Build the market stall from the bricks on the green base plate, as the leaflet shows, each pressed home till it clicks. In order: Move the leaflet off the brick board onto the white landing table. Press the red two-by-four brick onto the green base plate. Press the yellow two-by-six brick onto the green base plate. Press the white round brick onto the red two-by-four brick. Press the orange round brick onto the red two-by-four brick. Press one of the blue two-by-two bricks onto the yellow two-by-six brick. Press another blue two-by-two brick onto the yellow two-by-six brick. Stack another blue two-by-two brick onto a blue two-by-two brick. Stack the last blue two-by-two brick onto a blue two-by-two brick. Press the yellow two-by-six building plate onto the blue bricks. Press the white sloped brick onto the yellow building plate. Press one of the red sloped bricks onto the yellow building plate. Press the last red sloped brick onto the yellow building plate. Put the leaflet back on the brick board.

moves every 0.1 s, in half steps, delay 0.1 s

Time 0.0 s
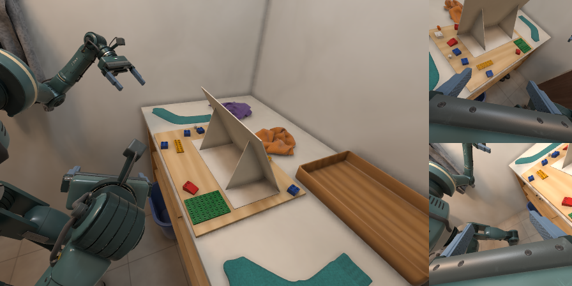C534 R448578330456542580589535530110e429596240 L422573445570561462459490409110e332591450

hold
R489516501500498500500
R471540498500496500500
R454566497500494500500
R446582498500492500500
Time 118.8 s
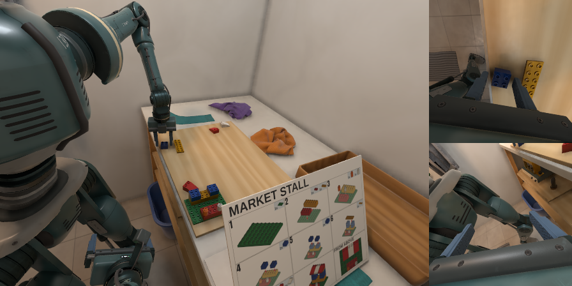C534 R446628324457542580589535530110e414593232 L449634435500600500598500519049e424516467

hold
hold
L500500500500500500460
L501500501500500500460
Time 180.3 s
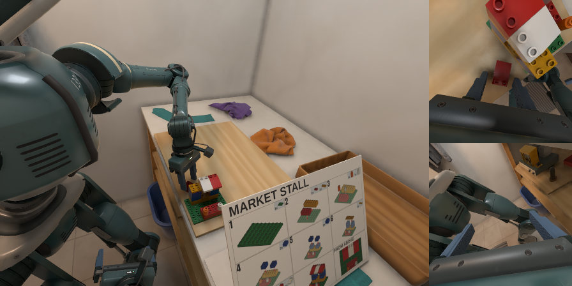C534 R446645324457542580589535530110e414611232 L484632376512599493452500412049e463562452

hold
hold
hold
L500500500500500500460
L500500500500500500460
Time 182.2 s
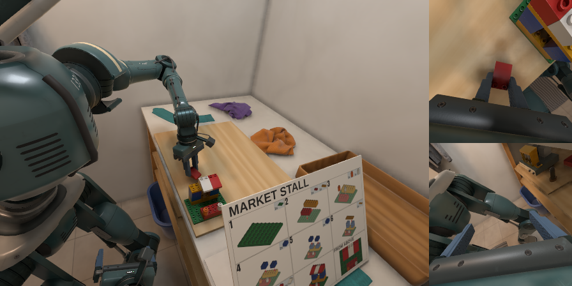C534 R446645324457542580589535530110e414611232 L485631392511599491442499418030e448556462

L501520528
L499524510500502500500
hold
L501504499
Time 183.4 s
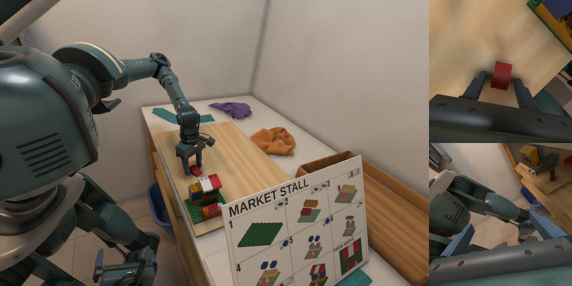C534 R446645324457542580589535530110e414611232 L486635398511599491438500421060e443555464

hold
hold
L500496500
L501472501500496500500
L507448504499488499500
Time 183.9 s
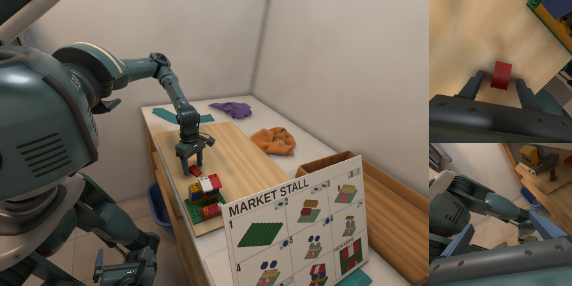C534 R446645324457542580589535530110e414611232 L486634398511599491439500421065e443555464

L522452515498470496500
L536468522497450494500
L542478525497440494500
L544480526497438494500e506492500
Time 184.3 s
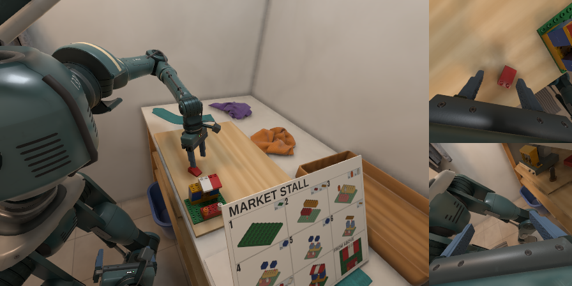C534 R446645324457542580589535530110e414611232 L491625402516598494463500407065e440553465

L538482524498438493500e510492498
L532484521500438492500
L515492508501438493500
L495500493500440494500
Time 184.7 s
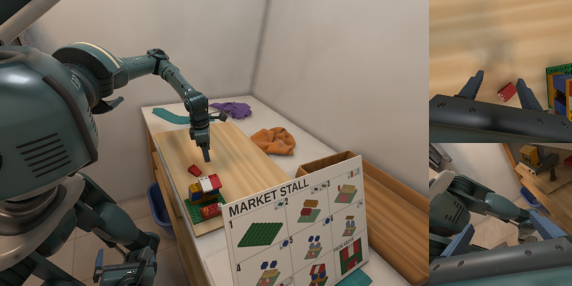C534 R446645324457542580589535530110e414611232 L499621407523597503510500400065e442552464

L479508481501440493500
L468514476503438494500
L463514472503440494500
L465514473504444496500
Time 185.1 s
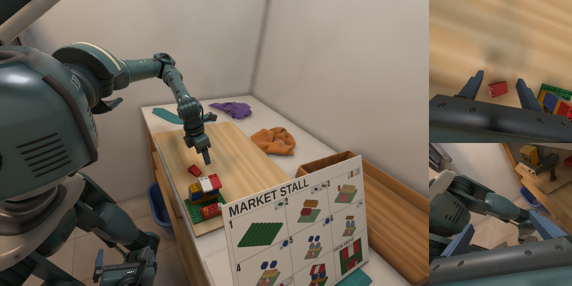C534 R446645324457542580589535530110e414611232 L495623403524596514548500412065e449555462

L469512477503450497500
L476508481503460497500
L485504489501478499500
L496502496500492500500
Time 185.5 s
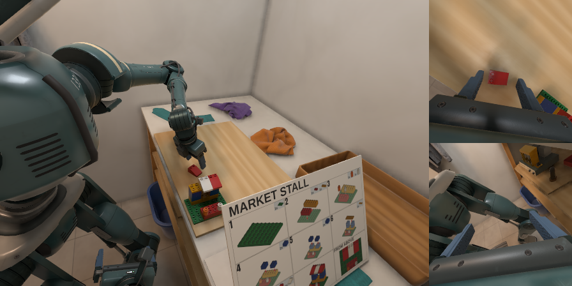C534 R446645324457542580589535530110e414611232 L488625398521595525578500437065e458560456

hold
hold
L500520503500502500500
L500538503e503504497
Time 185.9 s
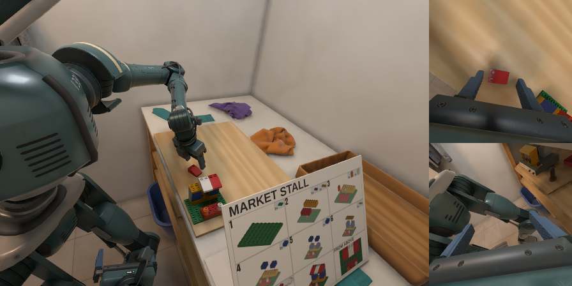C534 R446645324457542580589535530110e414611232 L488626398520595525579500438065e459560456

L501540501e504508496
L503536500
L500530500
L500520500
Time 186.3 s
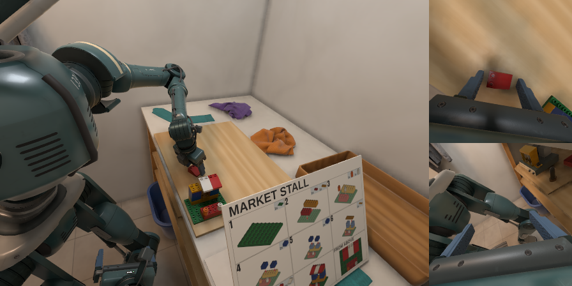C534 R446645324457542580589535530110e414611232 L488634398520595525578500438065e459563455

L500508500
hold
hold
L500502500500500500460
L500500500500500500460
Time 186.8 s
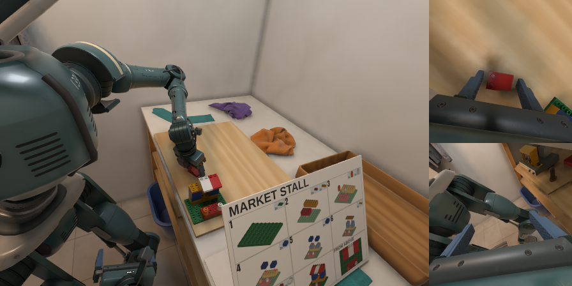C534 R446645324457542580589535530110e414611232 L488636398520594526578500438065e459564454

L501500499499500499460
L500500500500500500460
L500500500500500500490
L500500500500500500490
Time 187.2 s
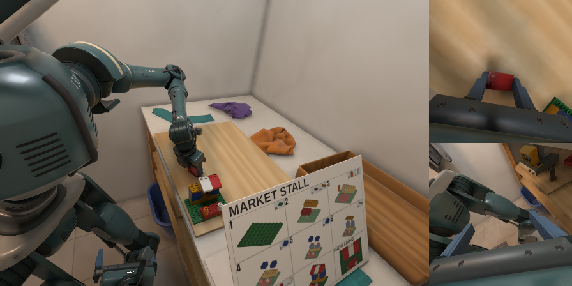C534 R446645324457542580589535530110e414611232 L488636398520594526578500438046e459564454

L500500500500500500490
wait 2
L500470497500502500500
L501440490500504500500
L504426460500514500500
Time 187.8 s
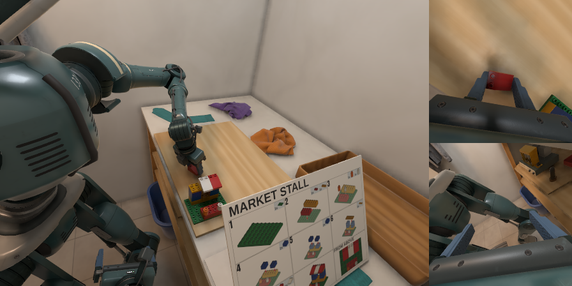C534 R446645324457542580589535530110e414611232 L488631398521594526578500437046e459563454

L507428430500524500500
L509430416500528500500
L506430413500530500500
L506432413500530500500e569474433
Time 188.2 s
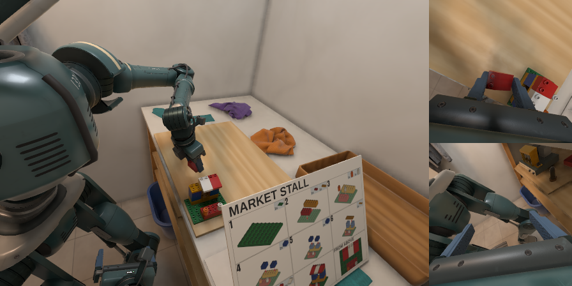C534 R446645324457542580589535530110e414611232 L490615383525594522565500424046e469560448

L507436412500530500500e567454426
L507456418500528500500e555454434
L506484427499524501500e540478441
L504522457499514501500e521506462
